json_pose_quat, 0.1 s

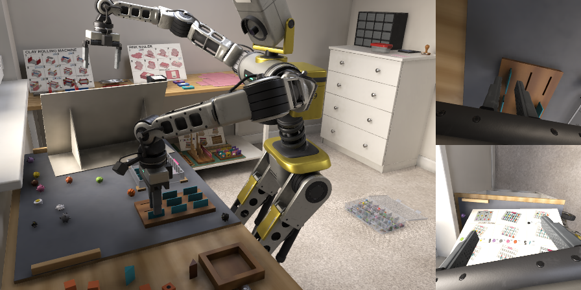R 586 -318 317, 15 0 -99, -88 -45 -13, 110. L 456 301 55, 0 0 -100, 18 -98 0, 24. Base. Camera 501 1127 551, -23 -90 -37, -97 24 1
{"right": {"position": [0.586, -0.318, 0.317], "rotation": [0.038, -0.848, 0.524, -0.063], "gripper": 0.110}, "left": {"position": [0.456, 0.301, 0.055], "rotation": [0.001, 0.996, 0.093, 0.000], "gripper": 0.024}, "base": [0.000, 0.000, 0.000]}

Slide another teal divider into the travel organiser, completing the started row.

{"left": {"position": [0.456, 0.301, 0.044]}}
